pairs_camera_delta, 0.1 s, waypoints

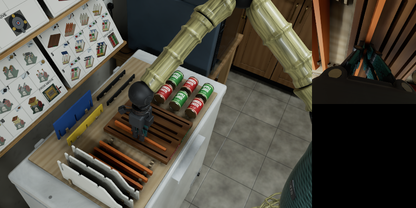R -63 119 1199, -5 67 74, 51 -62 60, 9. Camera 1884, 4 -66 -75

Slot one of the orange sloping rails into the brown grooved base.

position x=+1 y=+0 z=+0 rotation rx=+0.4 ry=-0.5 rz=+0.5 grip=+13
